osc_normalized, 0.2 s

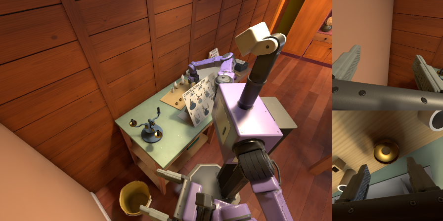R 157 -694 70, -9 15 -99, -85 -52 0, 67. L 433 364 546, 94 -34 -7, -35 -93 -13, 94. Base. Camera 380 496 1001, 3 -69 -72, -100 -1 -4

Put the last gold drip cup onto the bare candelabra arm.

[-0.001, -0.001, -0.033, 0.000, 0.000, 0.000, -0.42, 0.000, 0.000, 0.000, 0.000, 0.000, 0.000, -1.00, 0.000, 0.000, 0.000]
